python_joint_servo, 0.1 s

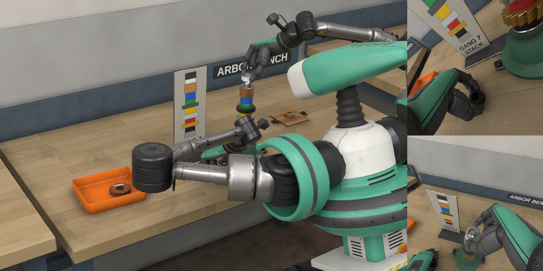R joints 146 43 -91 110 -89 67 -92, 552 -5 276, 4 50 -87, 100 -8 0, 18, tips 15 23 124, 15 67 125, 7 45 63, -10 43 56, -22 42 51. L joints 114 55 -95 139 51 -94 101, 480 140 15, 1 0 -100, -95 -30 -1, 30, tips 15 -24 124, 24 -69 125, 6 -69 125, -10 -42 56, -22 -42 51. Torso joints 76. Base. Camera -769 1017 957, 74 -49 -47, -54 -84 2
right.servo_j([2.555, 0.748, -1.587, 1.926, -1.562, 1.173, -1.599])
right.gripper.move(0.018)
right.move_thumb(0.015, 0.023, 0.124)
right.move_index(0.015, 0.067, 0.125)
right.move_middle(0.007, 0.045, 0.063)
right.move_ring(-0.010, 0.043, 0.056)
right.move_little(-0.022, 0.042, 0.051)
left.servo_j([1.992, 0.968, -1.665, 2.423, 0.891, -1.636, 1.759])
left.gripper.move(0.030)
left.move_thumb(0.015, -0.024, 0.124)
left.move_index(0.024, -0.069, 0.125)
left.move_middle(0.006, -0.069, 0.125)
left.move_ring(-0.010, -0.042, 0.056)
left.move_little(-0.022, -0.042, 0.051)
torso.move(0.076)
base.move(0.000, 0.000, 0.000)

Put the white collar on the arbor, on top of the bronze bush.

right.servo_j([2.550, 0.759, -1.624, 1.962, -1.590, 1.137, -1.573])
right.gripper.move(0.003)
right.move_thumb(0.017, 0.043, 0.119)
right.move_index(0.018, 0.048, 0.119)
right.move_ring(-0.011, 0.042, 0.056)
right.move_little(-0.021, 0.041, 0.052)
left.servo_j([1.990, 0.968, -1.667, 2.422, 0.889, -1.634, 1.759])
left.gripper.move(0.016)
left.move_thumb(0.017, -0.046, 0.118)
left.move_index(0.022, -0.057, 0.122)
left.move_middle(0.006, -0.059, 0.122)
left.move_ring(-0.010, -0.043, 0.056)
left.move_little(-0.021, -0.041, 0.051)
